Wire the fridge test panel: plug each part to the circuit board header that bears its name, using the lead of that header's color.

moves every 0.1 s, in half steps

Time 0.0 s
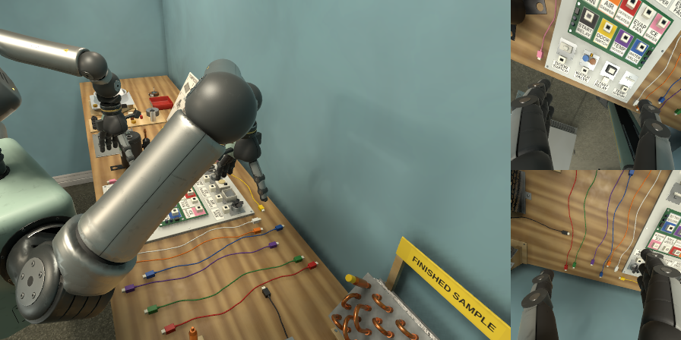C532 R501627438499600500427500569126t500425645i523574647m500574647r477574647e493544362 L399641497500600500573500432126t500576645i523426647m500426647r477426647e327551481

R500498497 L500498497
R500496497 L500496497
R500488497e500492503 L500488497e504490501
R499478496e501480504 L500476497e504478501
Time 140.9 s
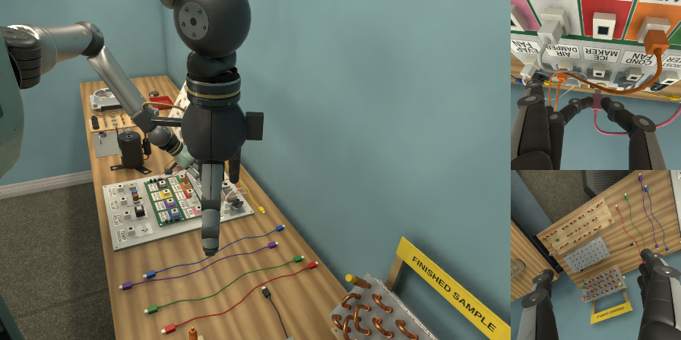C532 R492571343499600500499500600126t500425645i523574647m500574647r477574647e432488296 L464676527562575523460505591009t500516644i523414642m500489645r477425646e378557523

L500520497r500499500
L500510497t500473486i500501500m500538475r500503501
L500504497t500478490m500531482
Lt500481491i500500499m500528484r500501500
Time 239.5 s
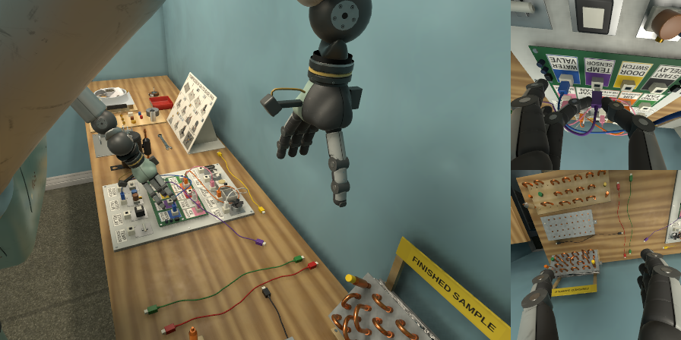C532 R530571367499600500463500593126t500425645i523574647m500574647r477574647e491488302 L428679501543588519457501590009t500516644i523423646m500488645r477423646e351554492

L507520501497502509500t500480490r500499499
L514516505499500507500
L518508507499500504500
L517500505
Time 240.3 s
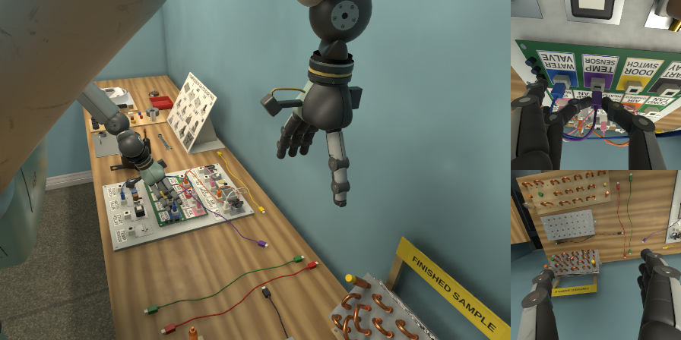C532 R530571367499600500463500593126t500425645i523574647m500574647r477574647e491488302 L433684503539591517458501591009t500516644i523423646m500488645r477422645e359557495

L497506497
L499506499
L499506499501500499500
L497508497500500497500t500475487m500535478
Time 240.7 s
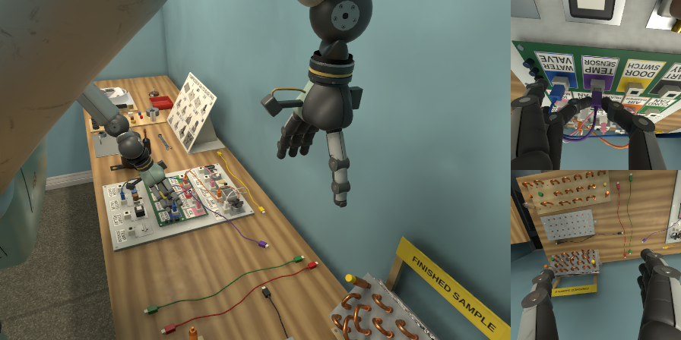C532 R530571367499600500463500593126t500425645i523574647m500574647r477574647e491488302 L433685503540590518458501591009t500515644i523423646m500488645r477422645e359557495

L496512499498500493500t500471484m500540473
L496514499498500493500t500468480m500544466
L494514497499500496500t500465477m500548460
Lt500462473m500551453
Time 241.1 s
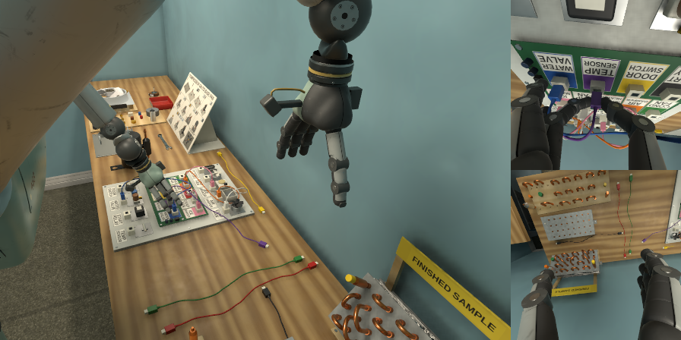C532 R530571367499600500463500593126t500425645i523574647m500574647r477574647e491488302 L432686503543588517458503591008t500514643i523423646m500488644r477422645e359558495

Lt500461471m500552450
Lt500461472
hold
hold
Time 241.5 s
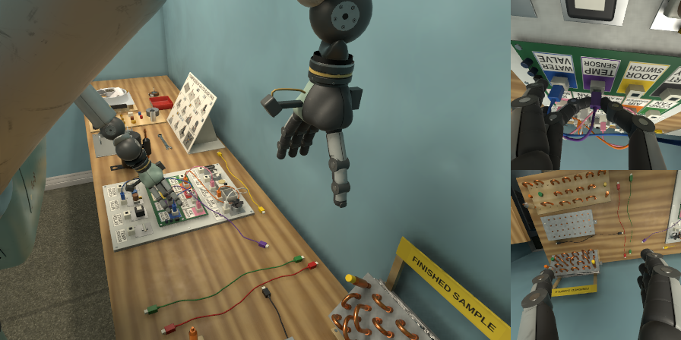C532 R530571367499600500463500593126t500425645i523574647m500574647r477574647e491488302 L432686503544588517458503591008t500513642i523423646m500488644r477422645e359558495

L497514497497500500500
L496520499496500499500
L494524497
L496526496
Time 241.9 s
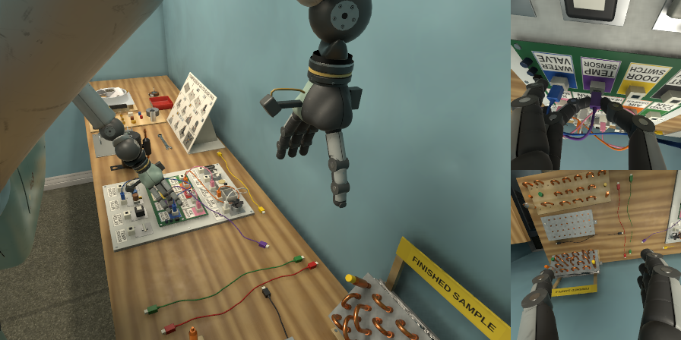C532 R529571367499600500463500593126t500425645i523574647m500574647r477574647e491488302 L432687503545588516458505590008t500513642i523423646m500488644r477422645e360558495

L497526497
hold
hold
hold
hold
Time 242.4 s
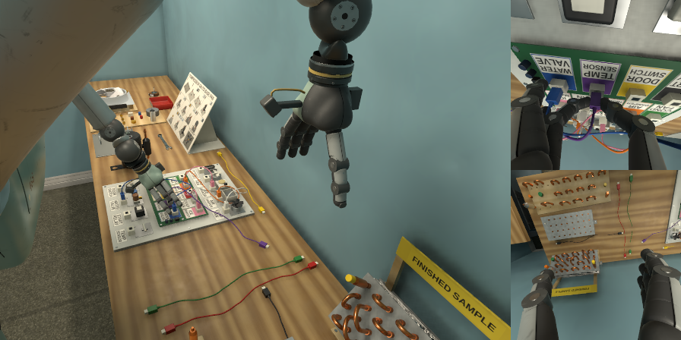C532 R530571367499600500463500593126t500425645i523574647m500574647r477574647e491488302 L432688503545588516458505590008t500513642i523423646m500487644r477422645e361559495

L499506496500502503500
L499496496
L499496496
L499496496
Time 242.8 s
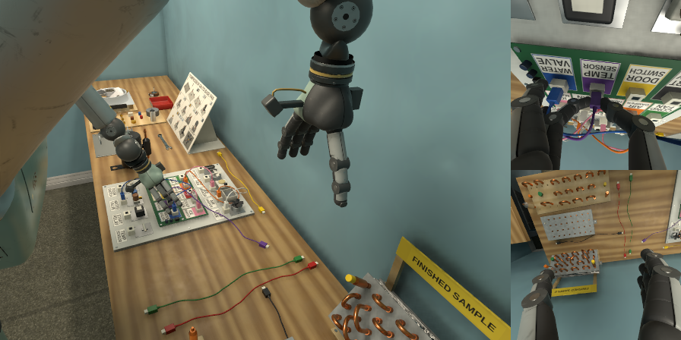C532 R530571368499600500463500593126t500425645i523574647m500574647r477574647e491488302 L432687503544589515458505591008t500513642i523423646m500487644r477422645e360558495

Lt500465477m500550457r500501501
Lt500469481i500502500m500546464r500503501
Lt500473485i500504501m500541472r500506502
Lt500478489m500535479r500504502
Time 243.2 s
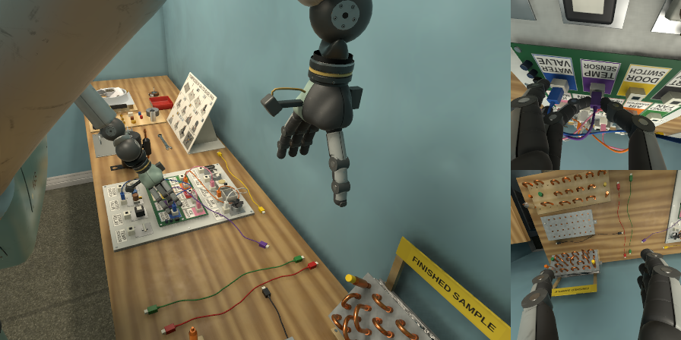C532 R530571367499600500463500593126t500425645i523574647m500574647r477574647e491488301 L432687503544588516458505591008t500514643i523426646m500488645r477425646e360558495

Lt500477489r500502501
Lt500481492i500499500m500530484r500499500
Li500498499
Lt500498498i500494497m500510495r500493497
Lt500516499i500482491m500487498r500482490
Lt500522498i500475485m500488497r500474483
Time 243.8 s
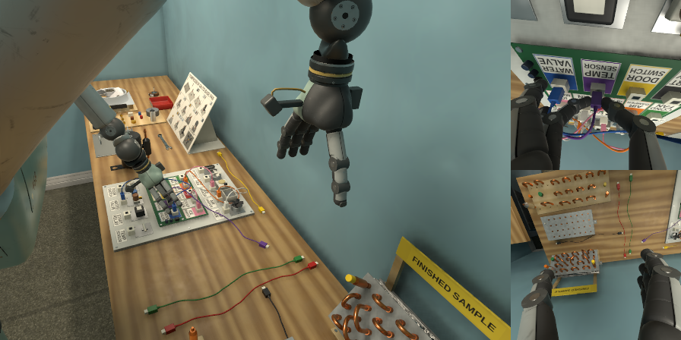C532 R530571367499600500463500593126t500425645i523574647m500574647r477574647e491488302 L432687503544588515458505591014t500518643i523419643m500486645r477418643e360558495

Lt500525497i500478485m500488497r500478485
Lt500506501m500490501
Lt500495502m500496503
Lt500490503m500500504
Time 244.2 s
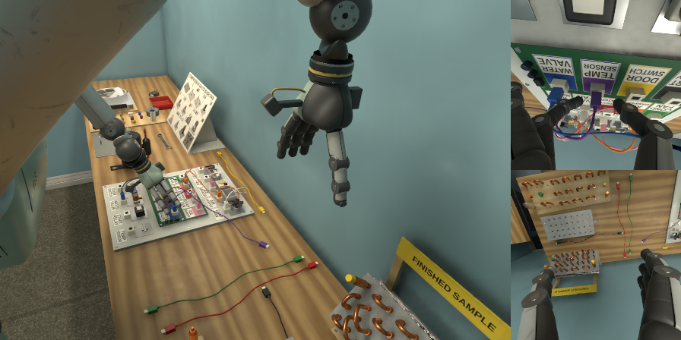C532 R530571367499600500463500593126t500425645i523574647m500574647r477574647e491488302 L432687503544588515458505591043t500533643i523398629m500473644r477397629e360558495

Li500499499
Lm500503501
hold
hold
hold
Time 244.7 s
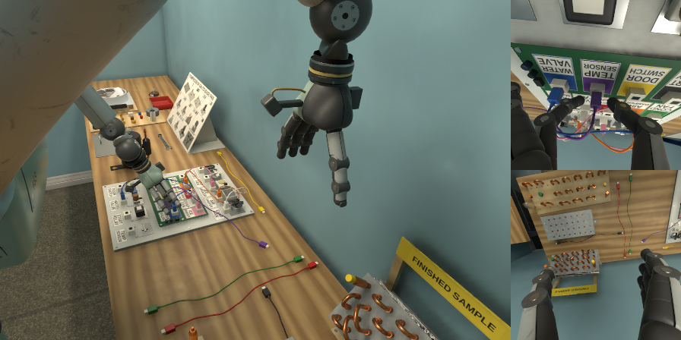C532 R530571367499600500463500593126t500425645i523574647m500574647r477574647e491488302 L432687503544588515458505591033t500526645i523397628m500475646r477397629e360558495

L491472494i500500501m500501500r500501501
L483444492t500496499i500502502m500506499r500502501
L476420488501498501500t500499500i500501501m500501500r500501501
L479412485500494503500
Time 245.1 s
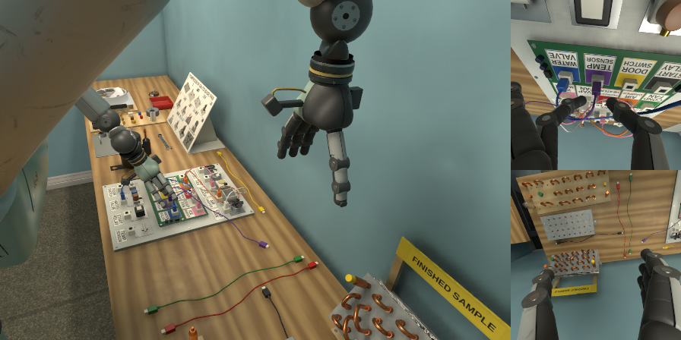C532 R530571367499600500463500593126t500425645i523574647m500574647r477574647e491488302 L429677502543589516458504591028t500524644i523398629m500478646r477398630e350553492

L501430479492478511500r500499499
L529458473485460521500
L552474470481452526500t500501500
L563482469479450524500
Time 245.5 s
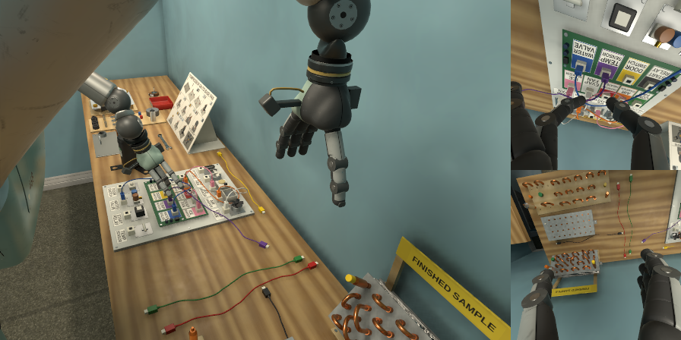C532 R529571367499600500463500593126t500425645i523574647m500574647r477574647e491488302 L433666497529594516437506577030t500525645i523398629m500477646r477398629e352553493

L570486468476448522500
L572488464475448520500
L572490461473448519500
L573494462472448515500
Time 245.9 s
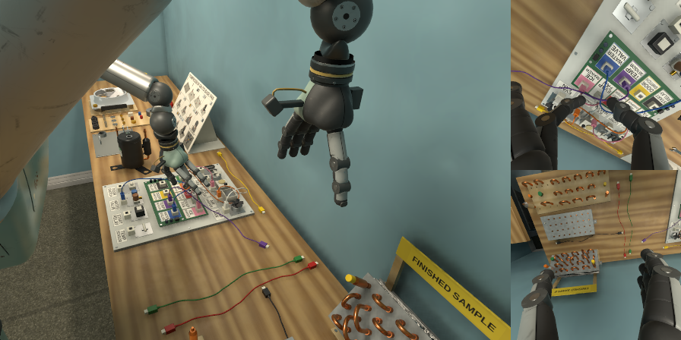C532 R530571368499600500463500593126t500425645i523574647m500574647r477574647e491488302 L447664491512599508414507551031t500526645i523398629m500477646r477397629e377558499

L576498462470448510500
L577500464469450509500
L577502464469450506500e576512493
L577504464470450502500
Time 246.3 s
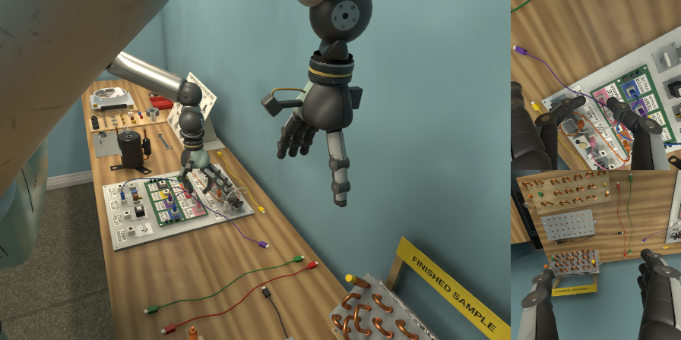C532 R530571367499600500463500593126t500425645i523574647m500574647r477574647e491488302 L465665482505599486401507508031t500526645i523398629m500477646r477397629e395561498

L577504464469450498500
L573506462469450495500
L573510462470450491500
L576512462472450489500
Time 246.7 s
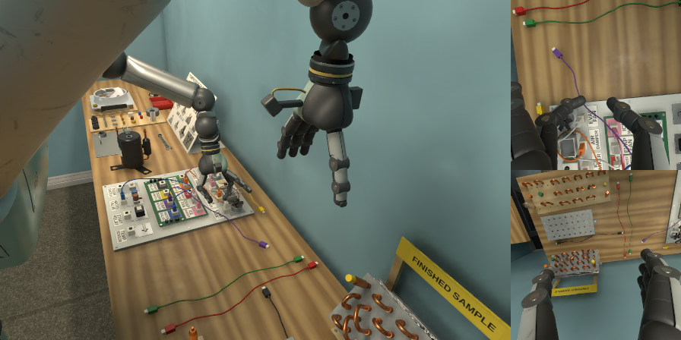C532 R530571367499600500463500593126t500425645i523574647m500574647r477574647e491488301 L480666475515594470404507474031t500526645i523398629m500477646r477397629e402566496

L574516464472450486500
L576518462471450483500
L573522462474450481500
L570524465478450479500
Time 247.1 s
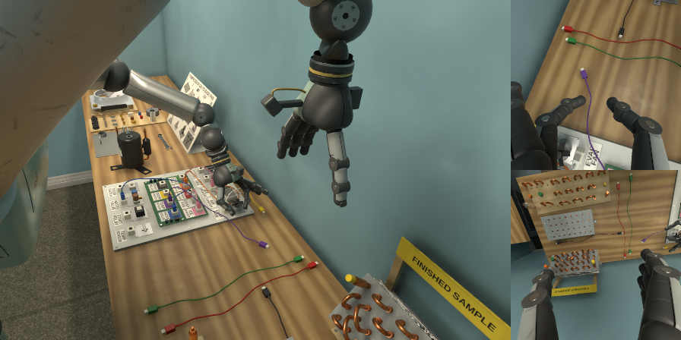C532 R530571367499600500463500593126t500425645i523574647m500574647r477574647e491488301 L500671466540582460424506436031t500526645i523398629m500477646r477397629e403575494

L566532464480450478500e495554482
L562534465483452475500e497558477
L548538474487458476500
L534538480490466482500
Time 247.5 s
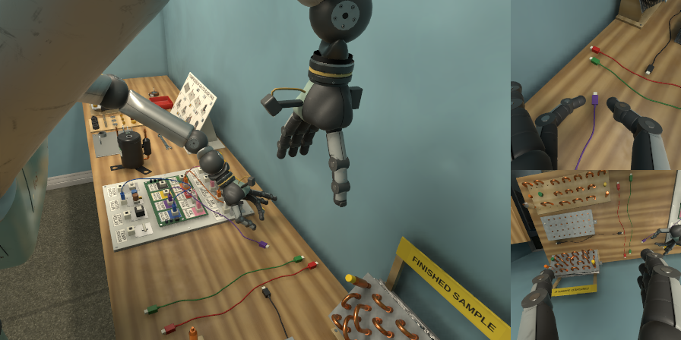C532 R530571367499600500463500593126t500425645i523574647m500574647r477574647e491488301 L513678460565569468451506413031t500526645i523398629m500477646r477397629e402587489

L520534486494478489500
L510524493498490493500
L504516496
L500510497
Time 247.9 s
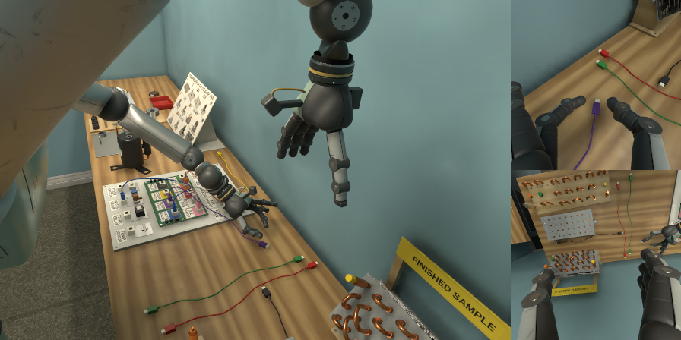C532 R530571367499600500463500593126t500425645i523574647m500574647r477574647e491488301 L517684458572564473460506408031t500526645i523398629m500477646r477397629e402594486

L500504497
hold
hold
hold
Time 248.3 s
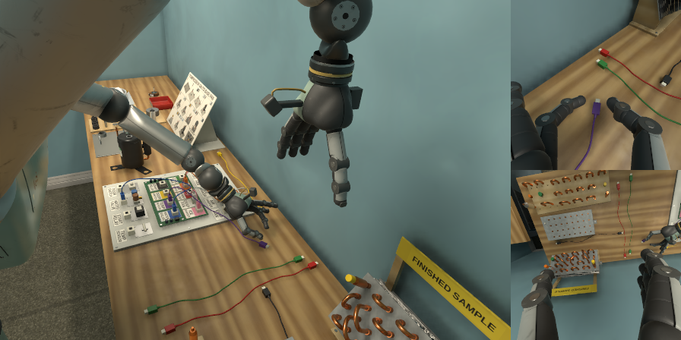C532 R530571367499600500463500593126t500425645i523574647m500574647r477574647e491488302 L517685458572564473460506408031t500526645i523398629m500477646r477397629e403594485

L497512500501502499500
L496528501501506499500
L496538499500506500500
L497538500500506500500
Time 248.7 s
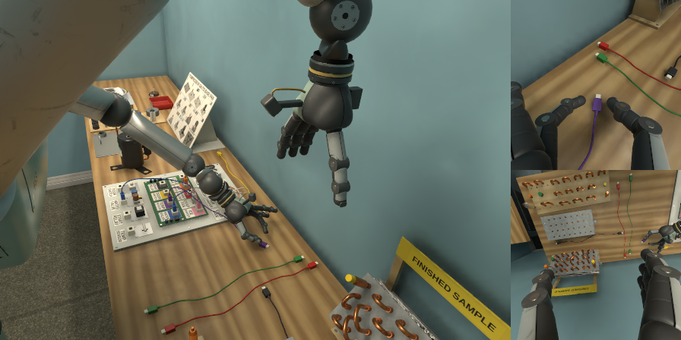C532 R530571367499600500463500593126t500425645i523574647m500574647r477574647e491488302 L516692458571564471457506410031t500526645i523398629m500477646r477397629e404597483

L497532500
L499524499
L497518497
L499514499
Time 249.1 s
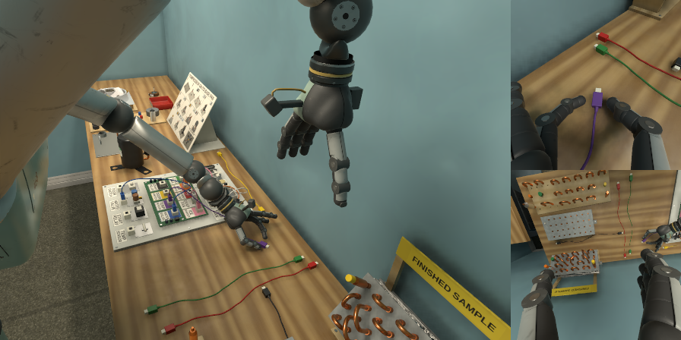C532 R530571367499600500463500593126t500425645i523574647m500574647r477574647e491488301 L516697459571564470456506410031t500526645i523398629m500477646r477397629e406600480

hold
hold
hold
L499502499
L499506499
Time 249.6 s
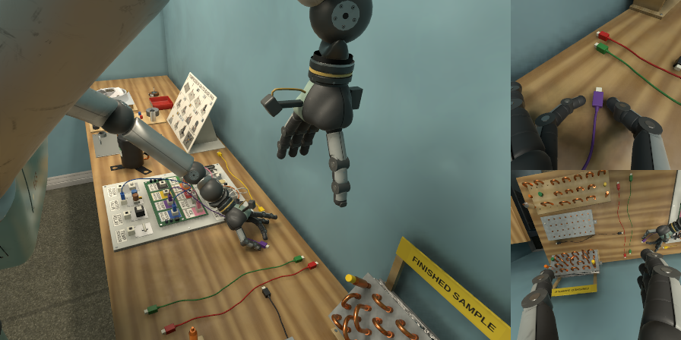C532 R530571367499600500463500593126t500425645i523574647m500574647r477574647e491488301 L516698459571564470456506410031t500526645i523398629m500477646r477397629e407601480

Le511500497
Lt500500501
hold
hold
L499504499t500499500m500501500
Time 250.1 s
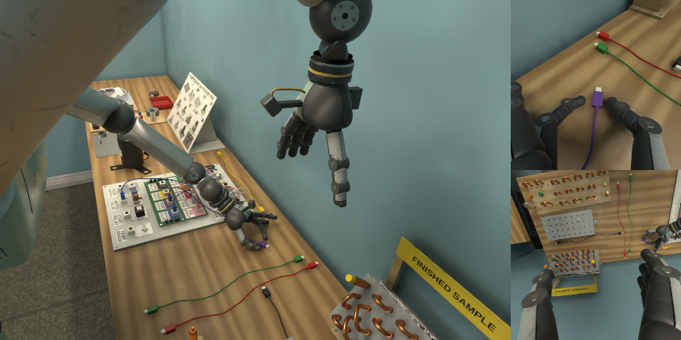C532 R530571367499600500463500593126t500425645i523574647m500574647r477574647e491488302 L516698459571564469456506410030t500525645i523398629m500477646r477397629e408600480

Lt500496500m500504500
L499502499t500492500m500508500
Lt500489500m500510500
Lt500494499i500501501m500507498r500501501
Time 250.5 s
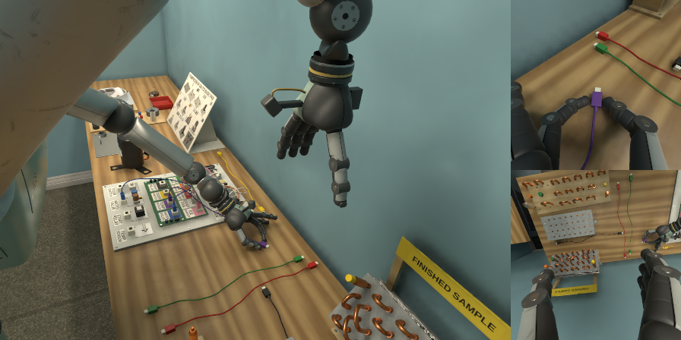C532 R530571367499600500463500593126t500425645i523574647m500574647r477574647e491488302 L516698458571564469456506410016t500519645i523398629m500485646r477397629e408600480

Lt500480492i500504504m500528486r500504504
Lt500466479i500506505m500546465r500506505
Lt500458469i500506505m500552450r500506505
Li500506505m500551452r500506505
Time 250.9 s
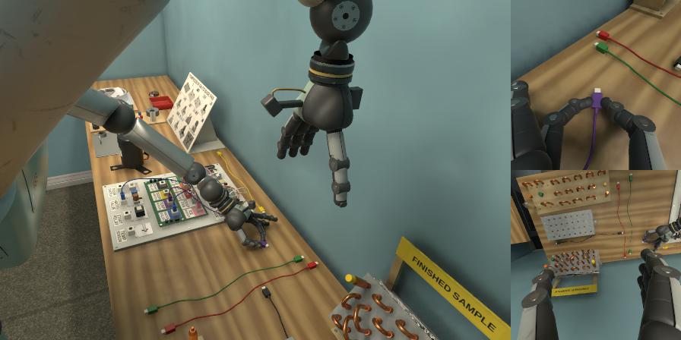C532 R530571367499600500463500593126t500425645i523574647m500574647r477574647e491488302 L517698459571564470456506410008t500515643i523403634m500489644r477401633e408600480

Lt500460471i500506505r500506505
Li500507505r500506505
L497500497t500461472r500507505
Lr500508506
Li500503502
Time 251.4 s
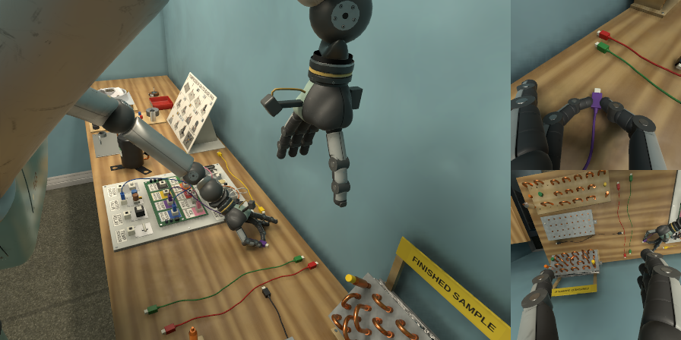C532 R530571367499600500463500593126t500425645i523574647m500574647r477574647e491488302 L516698459571564471456507410008t500515643i523411640m500489644r477404635e407600480

L496498496i500504502
L494478494
L490456496497502500500
L477432500499510499500t500462474i500504502m500550455r500503502
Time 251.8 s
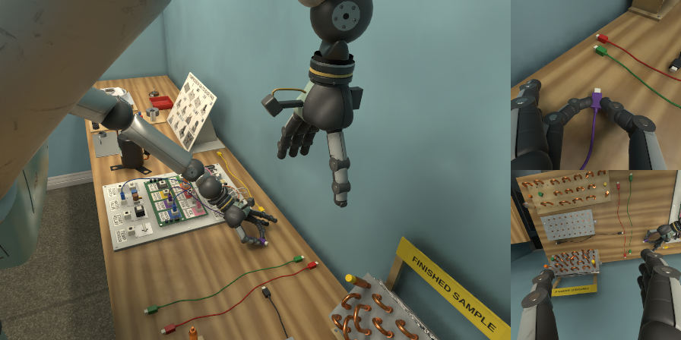C532 R530571367499600500463500593126t500425645i523574647m500574647r477574647e491488302 L515694459571564470456507410008t500515643i523415642m500489644r477410640e405598483

L458422501500520500500t500466479i500507503m500546464r500503502
L441422501499534501500t500471484i500507504m500541472r500504503
L426428501499546501500t500475487i500507503m500536477r500503501
L417438503499552501500t500471484m500541471r500501500e481434531
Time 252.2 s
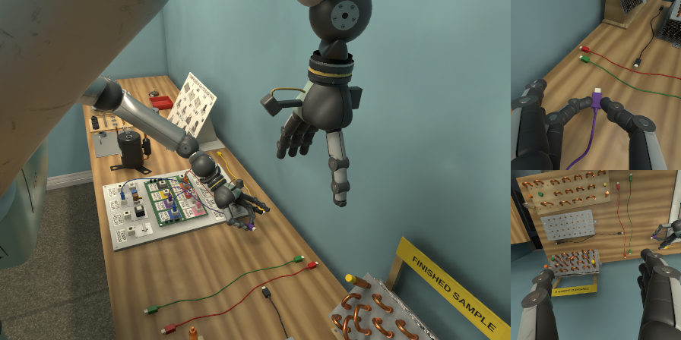C532 R530571367499600500463500593126t500425645i523574647m500574647r477574647e490488301 L503678459562564455437506423009t500515643i523422645m500488644r477415642e396585491

L414446503499554501500t500467480i500501500m500546464
L411456503499556501500t500463476m500549457r500503502
L408462503499556501500t500461472m500552451r500504502
L408468503499554501500t500461472
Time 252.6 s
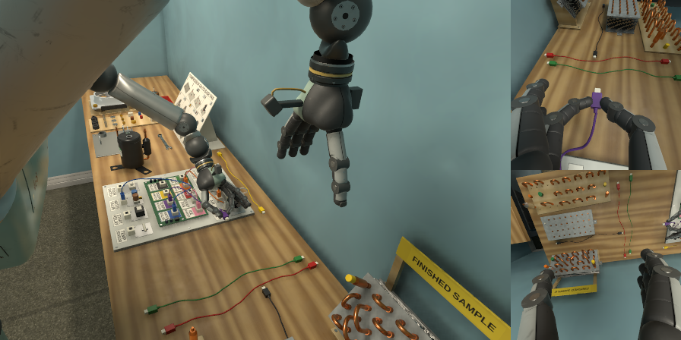C532 R530571367499600500463500593126t500425645i523574647m500574647r477574647e490488302 L487669460542565436414505449008t500515643i523424646m500488644r477416643e393574496

L410472501501554501500r500501500
L411478500509554503500r500502501
L417482497516550504500
L422484497523546502500e511460505
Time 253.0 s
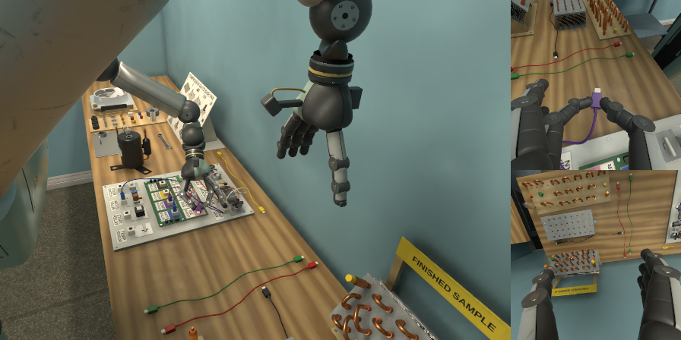C532 R530571367499600500463500593126t500425645i523574647m500574647r477574647e490488302 L467664460515568428401505485008t500514643i523423646m500488644r477419644e395567497

L425488497531544500500e499460507
L429490495537542497500e486466506
L432492495538540495500
L435494495539538491500
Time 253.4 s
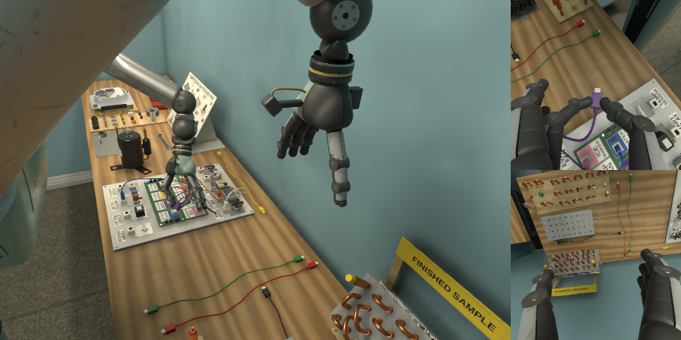C532 R530571367499600500463500593126t500425645i523574647m500574647r477574647e491488301 L449662460493585447402506521008t500514643i523423646m500488644r477420645e391559499

L438498495539536488500t500464476m500549457r500501500
L441500495539534485500t500468481i500502500m500545465r500502501
L442500494539532482500t500473485i500505502m500540472r500504502
L442502494539530480500t500478490i500505502m500534480r500505502
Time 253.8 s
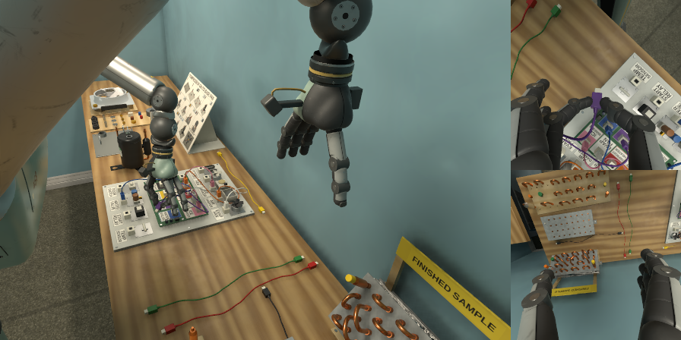C532 R530571367499600500463500593126t500425645i523574647m500574647r477574647e491488302 L436662460493597476412506547008t500515643i523425646m500488644r477422645e380556499

L443504495538530478500t500482492i500501501m500529484r500502501
L446506495535530475500t500481492i500498499
L448508494532530473500
L452510495531526471500t500480491i500497499r500499499
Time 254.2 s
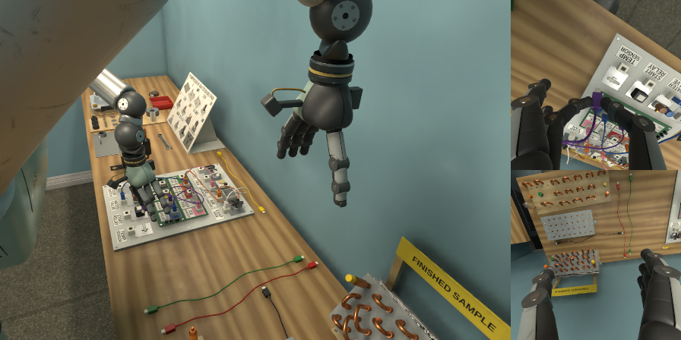C532 R530571367499600500463500593126t500425645i523574647m500574647r477574647e491488302 L425664460509600502426505567009t500516644i523426646m500488645r477424646e365556497

L457510495526524473500
L465508493522520474500t500473486i500497499m500537476
L470506496518516479500t500469482m500542470r500499499e420480467
L476506499515514481500t500466478m500546463e439486471
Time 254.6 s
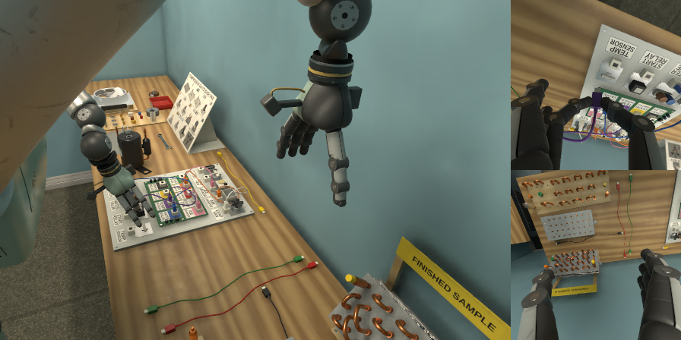C532 R530571367499600500463500593126t500425645i523574647m500574647r477574647e491488302 L418666459525596514437505578009t500515644i523423646m500488645r477423646e347552490

L480508500514514480500t500463475m500549457
L477510500514514480500t500461471m500552450r500499500
L477510503515514479500
L475514503515514479500e548524525
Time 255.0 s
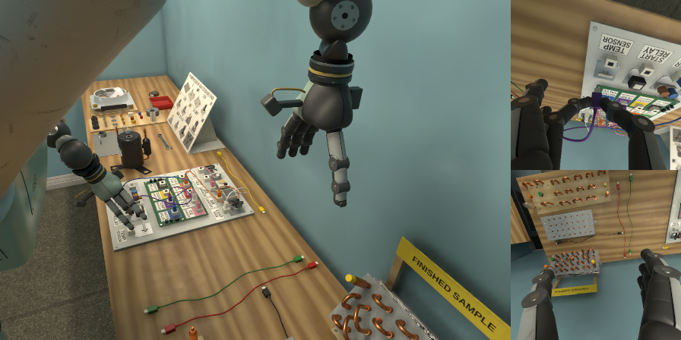C532 R530571367499600500463500593126t500425645i523574647m500574647r477574647e490489302 L412668460541589521447504585008t500514643i523422645m500488644r477422645e343552488

L473516505515514479500
L472522503515514479500
L469534500515510479500
L470538499511506483500e550584504
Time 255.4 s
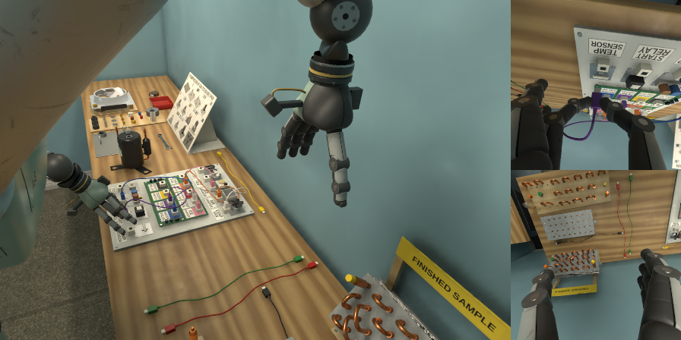C532 R530571367499600500463500593126t500425645i523574647m500574647r477574647e491488302 L406674461555580524457502590008t500514643i523422645m500488644r477422645e357564493

L482534496t500465477i500501500m500550457r500501500e524560495
L493522499t500469481i500502501m500547463r500502501e508530494
L499514499501498499500t500473485i500505502m500541471r500505502e503516497
L499508499t500478489i500506502m500535478r500506502
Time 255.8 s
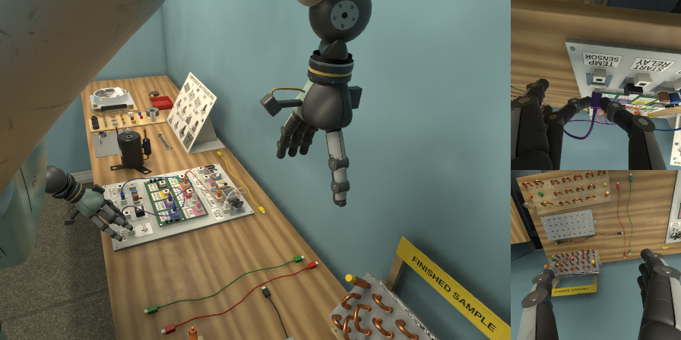C532 R530571367499600500463500593126t500425645i523574647m500574647r477574647e491488302 L403679461559577526458502591008t500514643i523424646m500488645r477424646e360572493

L499504499t500482492i500503501m500530484r500503501
Li500499499r500499499
Li500496499r500496499
hold
hold
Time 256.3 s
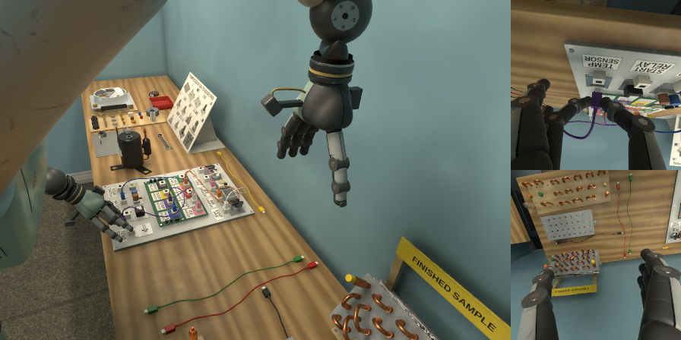C532 R530571367499600500463500593126t500425645i523574647m500574647r477574647e491488302 L403680461559576526458502591009t500515644i523425646m500488645r477425646e360573492

Li500499499r500499499
hold
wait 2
L499506499494504506500e483474500
L501514501490506513500
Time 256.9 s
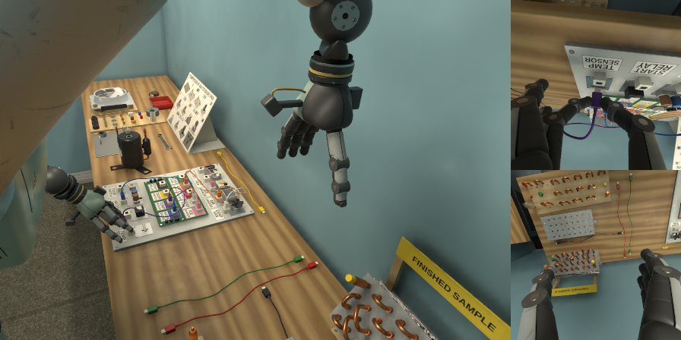C532 R530571367499600500463500593126t500425645i523574647m500574647r477574647e491488302 L403681461557579523459503591009t500515644i523423645m500488645r477423645e359571493

L504516504489506517500t500479489i500499500m500533480r500499500
L514514505489506514500t500474486m500538474
L517506508493504510500t500470483m500543468
L517500508t500467479m500547462
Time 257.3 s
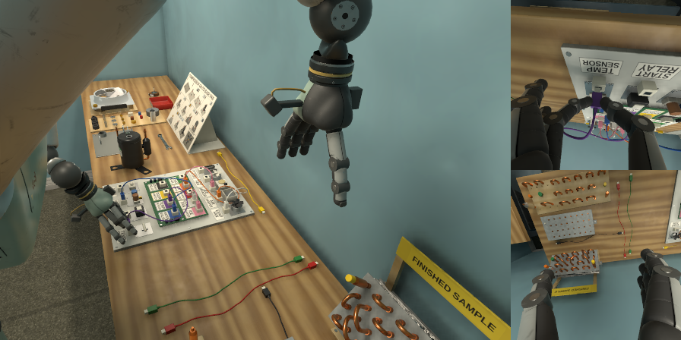C532 R530571367499600500463500593126t500425645i523574647m500574647r477574647e491488302 L406684463551585517461505592009t500515644i523422645m500488645r477422645e356563493

L513500504i500501500r500501500
L504502499t500472484i500504502m500541470r500505502
L500504497t500478489i500505502m500535478r500506502
L497504497t500482492i500503501m500530483r500503501
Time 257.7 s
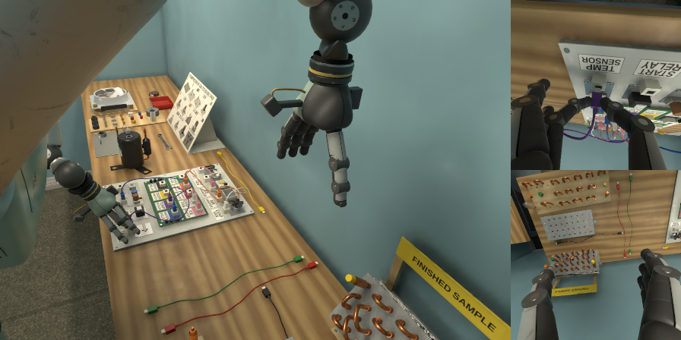C532 R530571367499600500463500593126t500425645i523574647m500574647r477574647e491488302 L408685463550585517461505592009t500515643i523425646m500488645r477426646e356562493

L497506497i500499500r500499500e499510496
L500506497e497508497
L497508497501500496500t500481491i500497499r500497499
L497508497501500493500t500479489m500532480r500498499
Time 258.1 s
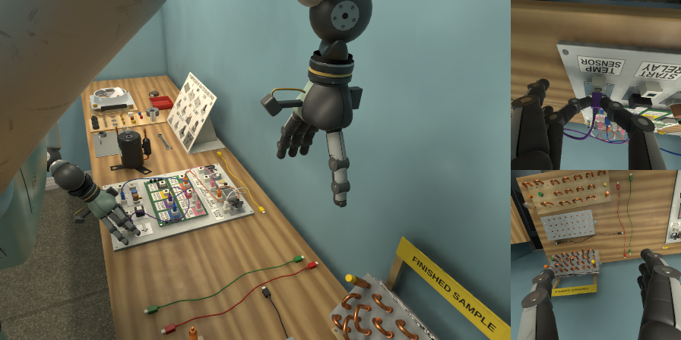C532 R530571367499600500463500593126t500425645i523574647m500574647r477574647e491488302 L407686463552584517461505592009t500515644i523424646m500488645r477424646e356564493

L494514497501500490500t500474486m500538475r500498499
L496518499501500484500t500471483i500499499m500543468
L496518499498500487500t500467479m500546463
L499518499498500493500t500464475m500550456
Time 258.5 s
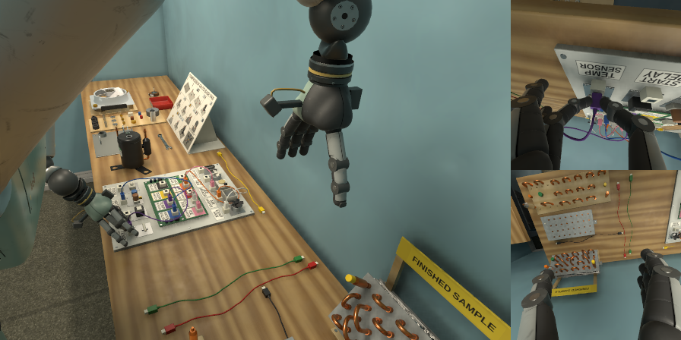C532 R530571367499600500463500593126t500425645i523574647m500574647r477574647e491488302 L407688463559579517462508592008t500514643i523423645m500488645r477423645e357569492

L501516499t500461471m500552449
L500512497t500462472
L500512497500500500500
Lm500553450
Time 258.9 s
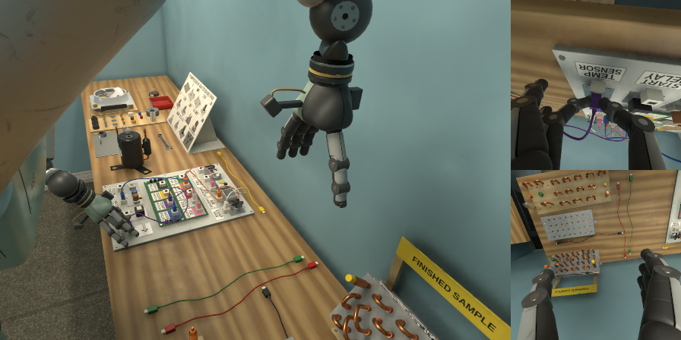C532 R530571367499600500463500593126t500425645i523574647m500574647r477574647e491488302 L407689463560578518461509592008t500513642i523423645m500487645r477423645e358571492

hold
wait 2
L500504497
L500498497501500501500
L500496497
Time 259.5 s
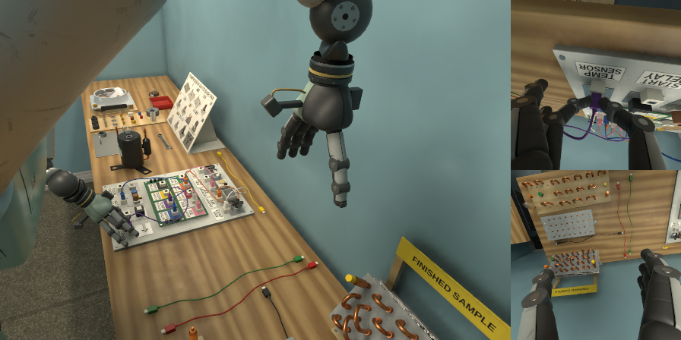C532 R530571367499600500463500593126t500425645i523574647m500574647r477574647e491489302 L407688463560578518462509592008t500513642i523423645m500487645r477423645e358571492

hold
hold
Lt500466477i500501501m500550457r500501500
Lt500470482i500506503m500545465r500506502
